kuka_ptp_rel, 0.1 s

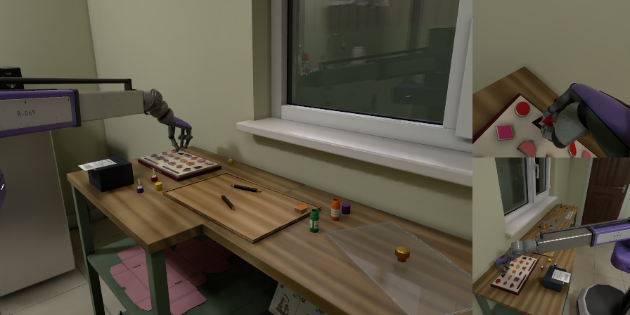R joints -45 85 279 -23 -52 39, 695 583 54, 3 1 -100, 96 27 4, 14, tips 14 31 122, 24 56 122, 6 64 123, -9 30 75, -18 32 67. Torso joints 584. Base. Camera 307 -787 429, 40 87 -29, 90 -43 -3

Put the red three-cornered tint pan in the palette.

PTP_REL {A1 -0.01, A2 -0.11, A3 0.3, A4 -0.04, A5 0.10, A6 0.07}
GRIP(0.3)
